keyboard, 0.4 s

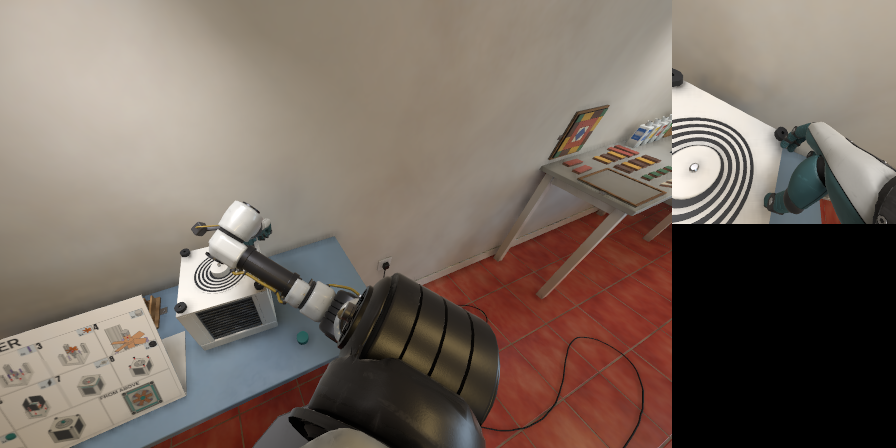R -239 568 522, 0 100 0, -18 0 98, 69, tips 15 4 125, 23 88 125, 6 90 126, -10 40 66, -21 39 60. Base. Head -64 42. Camera 795, 0 67 74, 100 0 0

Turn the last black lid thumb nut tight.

> a32 s4 index 0 2 0
